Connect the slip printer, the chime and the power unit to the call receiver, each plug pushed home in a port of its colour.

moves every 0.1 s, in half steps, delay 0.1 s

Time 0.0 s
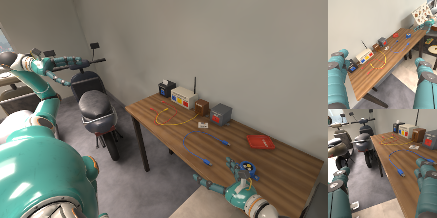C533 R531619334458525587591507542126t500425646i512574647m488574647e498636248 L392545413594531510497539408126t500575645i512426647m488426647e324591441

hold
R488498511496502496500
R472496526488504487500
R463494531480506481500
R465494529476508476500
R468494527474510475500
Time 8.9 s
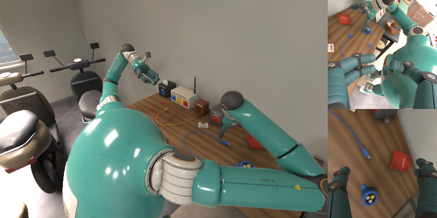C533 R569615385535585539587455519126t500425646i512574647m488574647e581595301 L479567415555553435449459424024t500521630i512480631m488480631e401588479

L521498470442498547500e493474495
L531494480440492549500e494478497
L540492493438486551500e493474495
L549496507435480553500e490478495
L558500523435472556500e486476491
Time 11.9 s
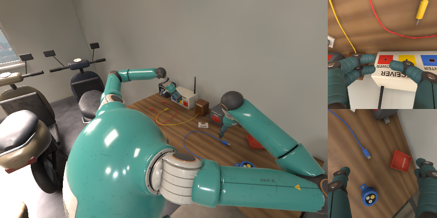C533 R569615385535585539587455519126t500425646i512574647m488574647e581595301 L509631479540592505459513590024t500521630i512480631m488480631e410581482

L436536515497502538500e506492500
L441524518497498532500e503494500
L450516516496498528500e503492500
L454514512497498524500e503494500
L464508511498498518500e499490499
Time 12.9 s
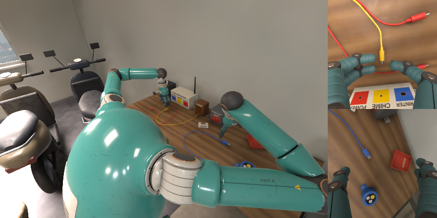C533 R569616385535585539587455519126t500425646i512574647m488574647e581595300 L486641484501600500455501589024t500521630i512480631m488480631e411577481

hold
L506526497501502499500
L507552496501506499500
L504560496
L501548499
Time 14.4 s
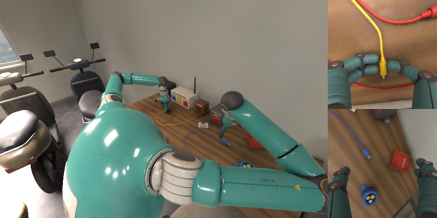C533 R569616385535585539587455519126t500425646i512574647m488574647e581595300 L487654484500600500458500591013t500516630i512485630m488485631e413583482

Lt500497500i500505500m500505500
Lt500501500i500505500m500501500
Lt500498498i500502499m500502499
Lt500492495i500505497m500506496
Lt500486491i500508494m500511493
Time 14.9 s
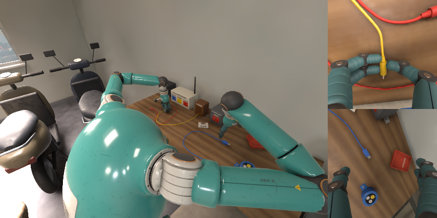C533 R569616385535585539587455519126t500425646i512574647m488574647e581595300 L487654484500600500458500591008t500515630i512491631m488489631e413583482

Lt500485491i500511493m500513493
hold
Li500511494
hold
hold
L518476505500498500500
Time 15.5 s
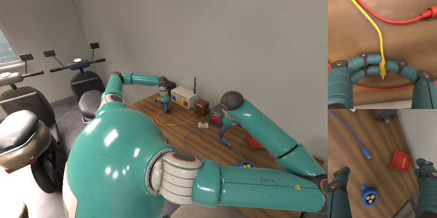C533 R569615385535585539587455519126t500425646i512574647m488574647e581595301 L487655484500600500458500591004t500512628i512491630m488490630e413583482

L539454513500496500500
L557456521500486500500
L565472524499476501500e565502506
L560484524500480500500e561504504
L543492521500490500500
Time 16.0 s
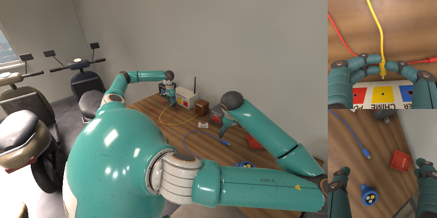C533 R569615385535585539587455519126t500425646i512574647m488574647e581595301 L500646489500600500447500585004t500512628i512491630m488490630e423583483

L522500512
hold
L500500500501500499500
hold
hold
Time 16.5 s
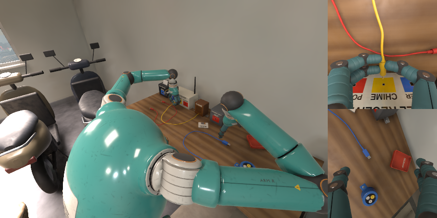C533 R569615385535585539587455519126t500425646i512574647m488574647e581596301 L504646491500600500445500584004t500512628i512491630m488490630e429584484

hold
L503502503
L507502505
L507502505
L507502505
L507502507
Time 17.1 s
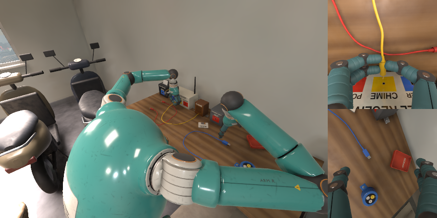C533 R569616385535585539587455519126t500425646i512574647m488574647e581596301 L505646492500600500445500584004t500512628i512491630m488490630e430585484

L507500507
L508500506
L508500506
L508500506
L508500506
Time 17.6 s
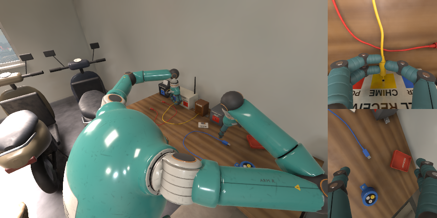C533 R569616385535585539587455519126t500425646i512574647m488574647e581596301 L507646493500600500445500584004t500512628i512491630m488490630e432585484

L508500506
L508500506
L510500508
L511500509
L512498511
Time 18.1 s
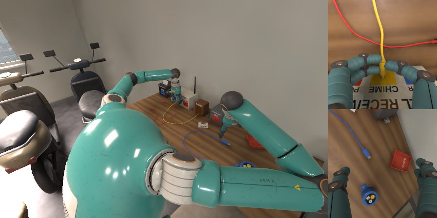C533 R569615385535585539587455519126t500425646i512574647m488574647e581596301 L508646495500600500445500584004t500512628i512491630m488490630e434586483

L511498509
L515498511
L516498512
hold
hold
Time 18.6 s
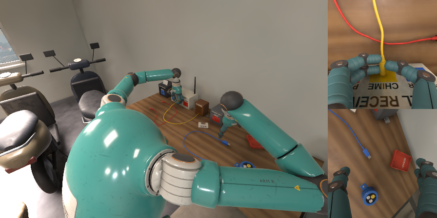C533 R568615384535585540587455519126t500425646i512574647m488574647e581596301 L510646496499600500445500584004t500512628i512491630m488490630e436586483

hold
L503498500
L497498497
L497498497
hold
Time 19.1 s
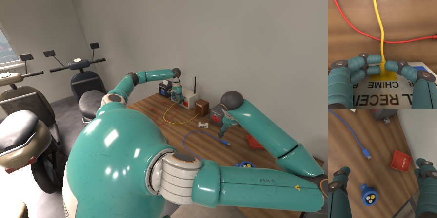C533 R569615385535585539587455519126t500425646i512574647m488574647e581596301 L510646496500600501445500584004t500512629i512491630m488490631e436586483

hold
Lt500488492m500511493
Lt500495497i500502498m500504497
Lt500504500i500494500m500495499
L497500497t500507501i500491501m500492500
Lt500507501i500490501m500491500
Lt500506501i500494501m500494501
Lt500502500m500498500
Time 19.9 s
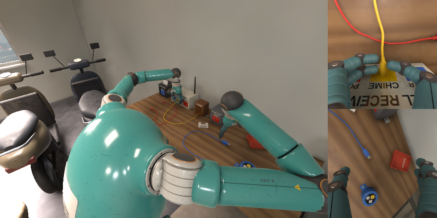C533 R569615385535585539587455519126t500425646i512574647m488574647e581596301 L510646496500600500445500584014t500517629i512486630m488485630e435586483

hold
L489490494500498500500t500499500
L471472480503498497500
L459462472509488492500
L455464474516470485500
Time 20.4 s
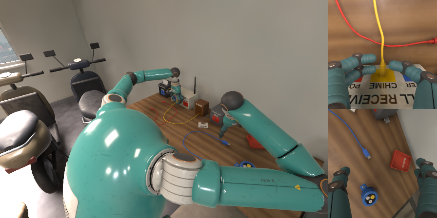C533 R569616385535585539587455519126t500425646i512574647m488574647e581596301 L507643494501600501444500583021t500520630i512481631m488482631e432585484

L457472479518458481500t500502500i500498500m500498500
L460478485515452481500
L459484491511450479500
L459488494510450478500
L458490495505450479500
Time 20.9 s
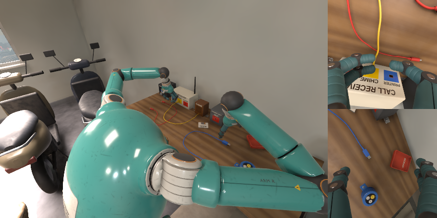C533 R569616385535585539587455519126t500425646i512574647m488574647e581596301 L497636489512598517421499561024t500521630i512480631m488480631e413577482

L455492495501450480500
L455496495497448481500
L455498498492448483500
L456498499488448487500
L456500499483448491500
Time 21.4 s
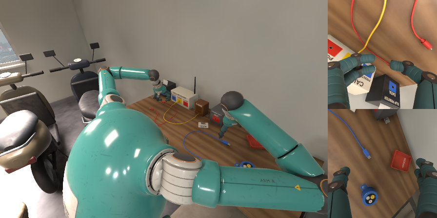C533 R569616385535585539587455519126t500425646i512574647m488574647e581596301 L484634488520594527402517513025t500521630i512480631m488480631e398570476

L456502499479450495500
L456504499476450497500
L459508499474450502500
L462512500474452504500
L463520501475454509500
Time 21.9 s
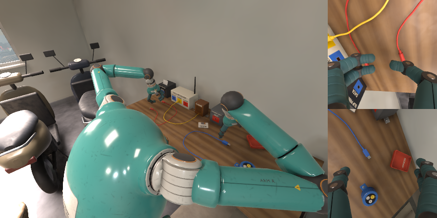C533 R569615385535585539587455519126t500425646i512574647m488574647e581596301 L473635488514597519407519468025t500521630i512480631m488480631e391566471

L463530504475456512500
L469536501480468510500
L479538500488484508500
L489530499496496504500
L494516500
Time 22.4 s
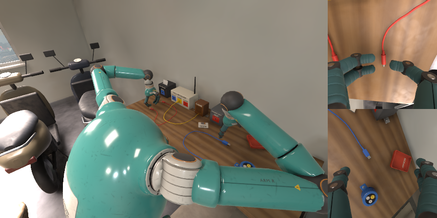C533 R569615385535585539587455519126t500425646i512574647m488574647e581596301 L463643488501600501425501434025t500521630i512480631m488480631e391567472

hold
hold
hold
L500512506500502500500
L498526510500504500500
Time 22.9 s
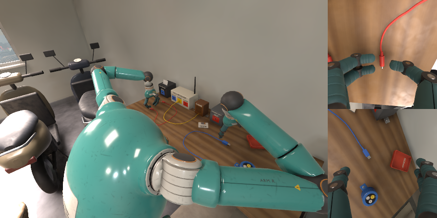C533 R569615385535585539587455519126t500425646i512574647m488574647e581596301 L463645488500600500425500434025t500521630i512480631m488480631e391567472

L498536510
L498536504
L500530500
L500524500
L500514500
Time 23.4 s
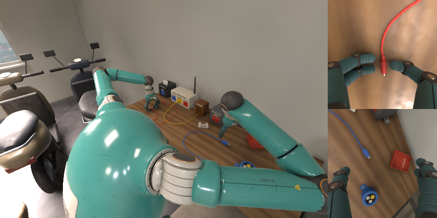C533 R569616385535585539587455519126t500425646i512574647m488574647e581596301 L462654489500600500424500435025t500521630i512480631m488480631e393570473

L500504500
Lt500495500i500504500m500504500
Li500505500m500505500
Lt500495500
Li500505500m500505500
Lt500498500i500505500m500505500
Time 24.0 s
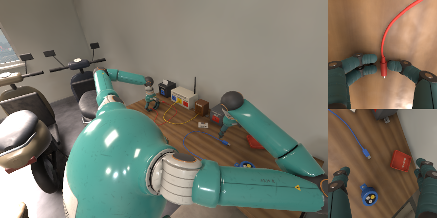C533 R569616385535585539587455519126t500425646i512574647m488574647e581596301 L462655489500600500424500435016t500517629i512483630m488484630e393571474

Li500505500
Lt500497500i500505500m500505500
Lt500497501i500504501m500504501
Lt500501501i500504501m500502501
Lt500499499i500501499m500501499
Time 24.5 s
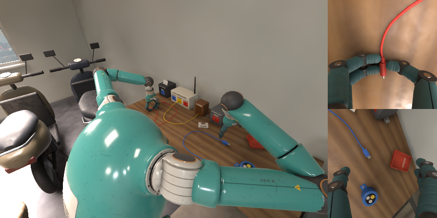C533 R569616385535585539587455519126t500425646i512574647m488574647e581596301 L462655489501600500424500435008t500515629i512489630m488489630e393571474

Lt500492495i500507496m500507496
Lt500486492i500511494m500511494
Lt500485491i500512493m500512493
Lt500486492
Lm500512494
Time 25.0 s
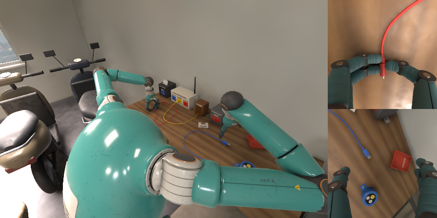C533 R569616385535585539587455519126t500425646i512574647m488574647e581596301 L462655489501600500424500435005t500513628i512492630m488490630e393571474

hold
hold
L509470498501502499500
L519442494506504497500
L530436492516518491500
L536450489526534484500
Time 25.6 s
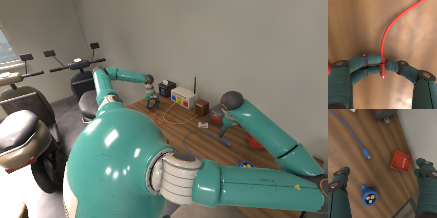C533 R569615385535585539587455519126t500425646i512574647m488574647e581596301 L464649489501600502423502436004t500512628i512492630m488490630e392569473

L539462489530542486500
L539472489532546490500
L542478489530548494500
L542482489530548497500
L547486490528548501500e525512515
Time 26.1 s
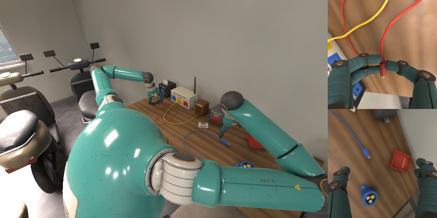C533 R569615385535585539587455519126t500425646i512574647m488574647e581596301 L474639487516596523408522468004t500512628i512492630m488490630e391567472

L549490488525548507500e536518522
L552492488521550514500e545524526
L552498488515550519500
L554500489506550522500
L553504487500550524500
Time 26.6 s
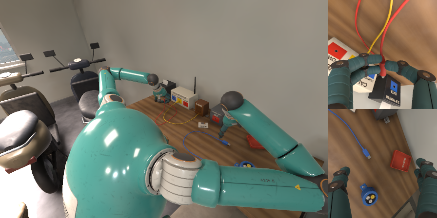C533 R569615385535585539587455519126t500425646i512574647m488574647e581595301 L487636484524591534403518518004t500512628i512492630m488490630e401572478

L550508487494550527500
L546510485490548528500
L545512487487546528500
L543516488483546526500
L546522491479544524500
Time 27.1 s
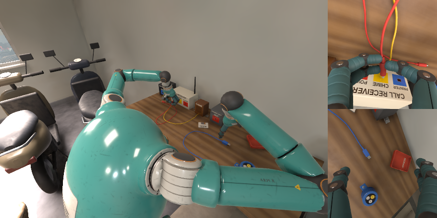C533 R569616385535585539587455519126t500425646i512574647m488574647e581595301 L500638480515597521420499560004t500512628i512492630m488490630e420580483

L547528495476538521500e576522501
L542530502481524515500
L532526509491510508500
L518514508497502503500
hold
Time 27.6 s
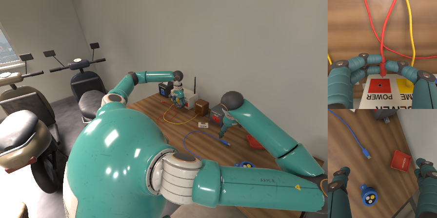C533 R569615385535585539587455519126t500425646i512574647m488574647e581596301 L512645479499600501443499582004t500512628i512492630m488490630e437586483

hold
hold
hold
L504502502500502500500
L508502503
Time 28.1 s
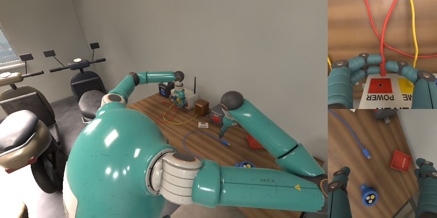C533 R569615385535585539587455519126t500425646i512574647m488574647e581596301 L513646479499600500443499582004t500512628i512492630m488490630e438586483

L510500502
L510500502
L508500503499502501500
L508500503
L508502503
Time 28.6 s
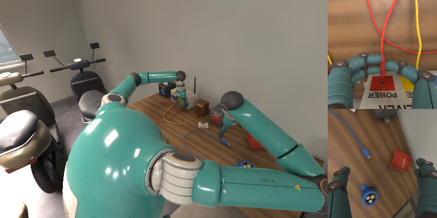C533 R569616385535585539587455519126t500425646i512574647m488574647e581596301 L515646480499600500444500583004t500512628i512492630m488490630e441587483

L508502503
L510500505
L510498508
L510500508
L508500506
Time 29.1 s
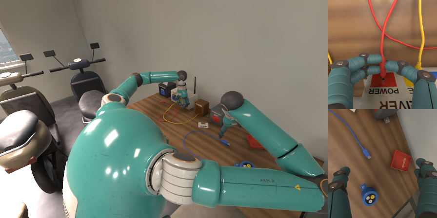C533 R569615385535585539587455519126t500425646i512574647m488574647e581596301 L518646481498600499444500583004t500512628i512492630m488490630e443587482

L508500506
L510498508
L511498509
L514498509
L515500511
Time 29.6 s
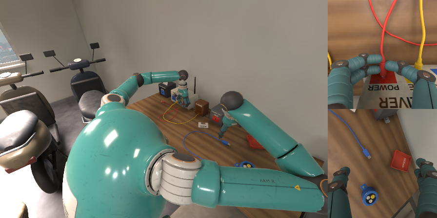C533 R569615385535585539587455519126t500425646i512574647m488574647e581596301 L519646482498600499445500583004t500512628i512492630m488490631e445588482

L516500512
L516498512500500497500
hold
hold
hold
